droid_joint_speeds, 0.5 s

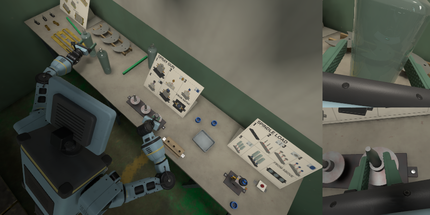R joints 95 36 -66 115 -149 79 59, 611 -117 88, 74 16 -65, 20 -98 -1, 24. L joints 111 64 -102 44 -96 -19 19, 710 725 133, 97 26 -1, 26 -97 1, 96. Torso joints 335. Base. Camera 239 -385 1190, 37 24 -90, 67 -74 7

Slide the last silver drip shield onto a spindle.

[-0.05, 0.00, -0.02, -0.02, -0.07, -0.05, 0.01, 1.00, 0.00, -0.02, -0.01, -0.04, -0.03, 0.00, 0.04, 0.13, 0.000, 0.000, 0.000, 0.000]
